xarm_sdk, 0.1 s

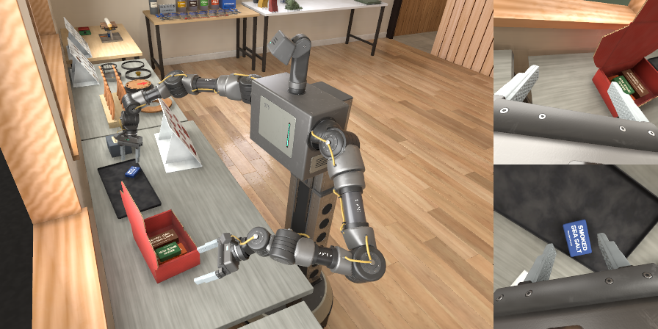R 541 -621 94, 21 19 -96, 68 -74 0, 67. L 583 250 225, 76 -45 -46, -51 -86 0, 110. Base. Camera 885 946 1125, -45 -68 -57, -84 54 3
right.set_servo_cartesian([540.9, -621.1, 93.7, 179.8, -16.1, 42.7])
right.set_gripper_position(518)
left.set_servo_cartesian([583.4, 250.3, 225.0, 179.9, -62.4, -30.3])
left.set_gripper_position(849)
base.move(0.0, 0.0, 0.0)

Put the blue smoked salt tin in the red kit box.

right.set_servo_cartesian([540.5, -621.9, 54.0, 179.5, -15.8, 42.8])
right.set_gripper_position(505)
left.set_servo_cartesian([583.9, 250.2, 224.7, 179.8, -62.3, -30.2])
base.move(0.1, 0.0, 0.0)
